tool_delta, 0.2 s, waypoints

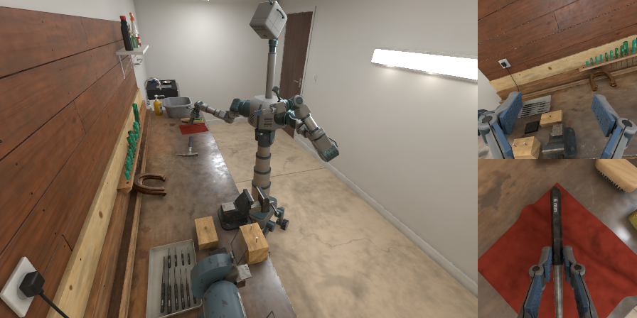R -463 808 2070, -46 86 21, 41 -1 91, 16. L 99 361 1054, -92 15 -36, -29 37 88, 96. Base. Camera 871, 1 51 86, 100 -1 0

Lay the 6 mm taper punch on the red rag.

R490501517500501500484 L500500500500500500500 B500500500
